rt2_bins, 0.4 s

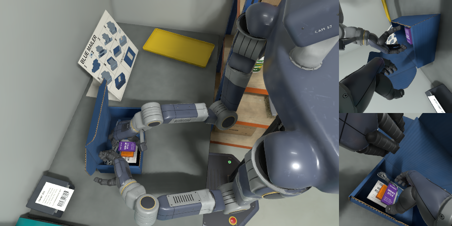R 498 18 890, 0 1 -100, 100 6 0, 77, tips 15 1 124, 21 94 126, 4 93 125, -13 93 122, -27 91 108. L 548 154 973, 94 -9 -32, 10 100 0, 59, tips 15 -10 125, 21 -84 125, 4 -84 125, -13 -85 122, -27 -87 109. Base. Camera 302 390 1760, 3 -52 -85, -100 -8 1

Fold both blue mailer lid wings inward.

0 127 124 144 128 128 128 42 128 128 128 128 128 128 128 128 128 128 128 128 128 131 127 128 128 128 128 128 128 97 128 128 128 128 128 128 128 128 128 128 128 128 128 128 128 128 128 128
